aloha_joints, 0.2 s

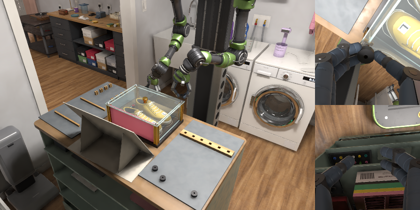R joints -4 -34 95 -43 -71 -68, 186 -284 827, 0 0 -100, 0 100 0, 42, tips 0 -30 145, 12 29 147, -12 29 147. L joints -17 -11 120 25 -80 139, 400 78 1050, -2 3 -100, 50 -87 -4, 18, tips 0 17 144, 12 -18 146, -12 -18 146. Torso joints 837. Base. Camera 1413 647 1748, -68 -49 -55, -59 81 0
[-0.296, -0.194, 2.086, 0.443, -1.394, 2.421, 0.14, 0.000, 0.017, 0.144, 0.012, -0.018, 0.146, -0.012, -0.018, 0.146, -0.076, -0.591, 1.665, -0.747, -1.241, -1.181, 0.33, 0.000, -0.030, 0.145, 0.012, 0.029, 0.147, -0.012, 0.029, 0.147, 0.837, 0.000, 0.000, 0.000]

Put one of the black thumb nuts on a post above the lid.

[-0.296, -0.201, 2.057, 0.446, -1.361, 2.405, 0.02, 0.000, 0.009, 0.141, 0.012, -0.011, 0.144, -0.012, -0.011, 0.144, -0.076, -0.591, 1.665, -0.747, -1.241, -1.181, 0.33, 0.000, -0.029, 0.146, 0.012, 0.029, 0.147, -0.012, 0.029, 0.147, 0.837, 0.000, 0.000, 0.000]
